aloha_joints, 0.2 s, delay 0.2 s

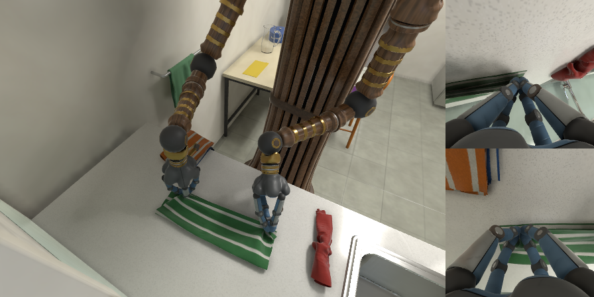R joints 36 29 -68 83 27 -93 -25, 661 -145 942, 1 1 -100, 56 83 1, 2, tips 0 -9 179, 12 3 181, 2 12 181, -12 -2 180. L joints -13 -9 -13 102 -45 -74 5, 580 187 946, 56 46 -69, -80 52 -30, 3, tips 0 8 183, 9 -1 183, -1 -14 183, -8 -2 183. Torso joints 636. Camera 936 250 1701, -53 -40 -75, -61 79 0
[-0.225, -0.163, -0.226, 1.772, -0.788, -1.288, 0.084, 0.01, 0.000, 0.008, 0.183, 0.009, -0.001, 0.183, -0.001, -0.014, 0.183, -0.008, -0.002, 0.183, 0.626, 0.508, -1.183, 1.451, 0.464, -1.632, -0.432, 0.01, 0.000, -0.009, 0.179, 0.012, 0.003, 0.181, 0.002, 0.012, 0.181, -0.012, -0.002, 0.180, 0.636]

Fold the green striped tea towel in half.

[-0.229, -0.177, -0.229, 1.771, -0.810, -1.265, 0.113, 0.00, 0.000, -0.015, 0.170, -0.023, 0.000, 0.165, 0.000, 0.018, 0.162, 0.023, 0.000, 0.165, 0.630, 0.504, -1.185, 1.451, 0.462, -1.634, -0.434, 0.00, 0.000, 0.007, 0.169, -0.017, 0.000, 0.164, 0.000, -0.015, 0.164, 0.013, 0.000, 0.165, 0.636]
